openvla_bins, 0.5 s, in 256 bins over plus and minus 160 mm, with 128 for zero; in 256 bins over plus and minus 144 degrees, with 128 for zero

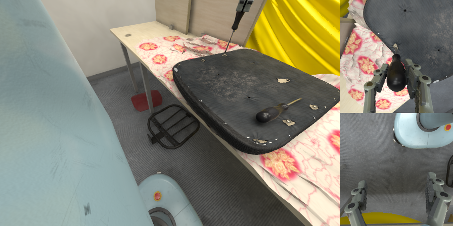R 252 379 158, 0 62 78, -55 -65 52, 104. L 280 -405 433, 0 61 79, -37 74 -56, 32. Camera 1078, 0 -62 -78

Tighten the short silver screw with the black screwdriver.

128 128 128 128 128 128 255 129 129 130 128 128 128 57
